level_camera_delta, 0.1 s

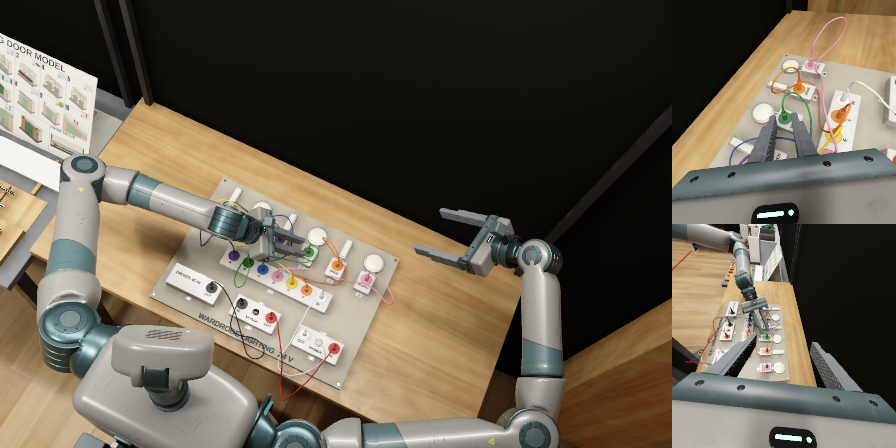R 363 1366 629, -66 59 46, 57 0 82, 100. L 82 1682 712, 73 68 7, 10 0 -100, 27. Base. Camera 1751, 10 90 42, 99 -11 0

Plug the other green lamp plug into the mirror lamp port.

R499499500 L475446498500500500500 B500500500
